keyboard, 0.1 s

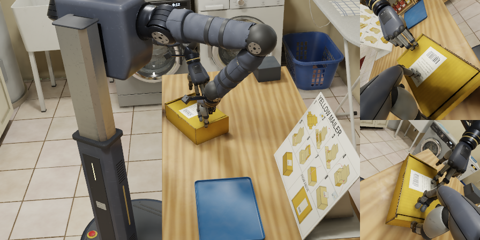R 29 996 1509, 0 100 2, -22 -2 97, 27, tips 15 25 124, 23 67 124, 6 67 124, -10 41 66, -21 39 59. L 2 988 1702, -3 99 10, -36 -10 93, 96, tips 15 12 123, 24 -104 125, 5 -119 123, -10 -40 66, -22 -39 60. Base. Camera 1084, -4 55 84, 100 7 0

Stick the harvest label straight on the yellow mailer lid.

R> z5 index 0 1 1 L> a14 s8 middle 0 2 0
